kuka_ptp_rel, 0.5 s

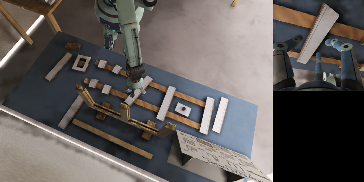R joints -36 55 95 -8 25 150, 402 317 56, 0 1 -100, -28 -96 -1, 61, tips 0 -56 147, 26 15 146, -26 15 146. Torso joints 301. Base. Camera 793 458 1026, -36 -12 -92, -38 92 3

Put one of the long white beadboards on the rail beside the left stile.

PTP_REL {A1 0.66, A2 4.06, A3 -2.54, A4 -0.13, A5 -1.08, A6 -0.45}
GRIP(61.1)
